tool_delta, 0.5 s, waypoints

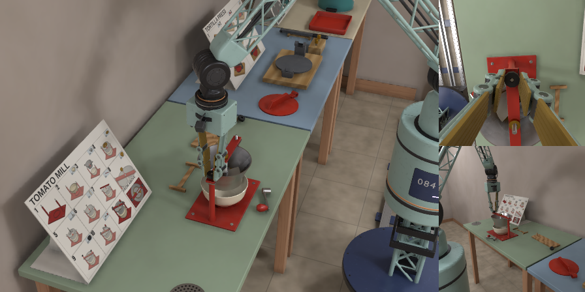R -20 1063 1342, 0 100 1, -85 -1 53, 28. Base. Camera 1270, 0 59 81, 100 0 0

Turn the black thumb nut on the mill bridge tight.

R501501500500500593489
